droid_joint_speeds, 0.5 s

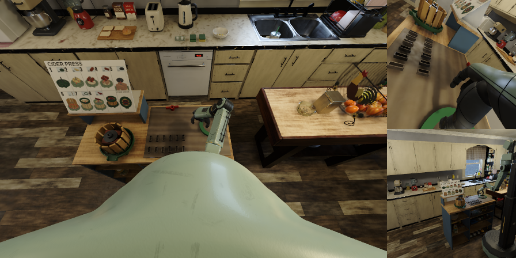R joints 17 22 77 36 -93 -79, 614 -32 912, -2 0 -100, 40 92 -1, 43, tips 16 13 149, 27 109 151, 7 40 99, -16 92 134. Torso joints 780. Base. Camera 97 2 1743, 50 1 -87, 3 -100 0

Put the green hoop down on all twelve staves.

[0.24, 0.35, -0.74, -0.01, 0.14, -0.28, 0.63, 0.000, 0.000, 0.000, 0.000, 0.000, 0.000, 0.000, 0.000, 0.000, 0.000, 0.013, 0.010, 0.000, 0.000, 0.000, 0.000]
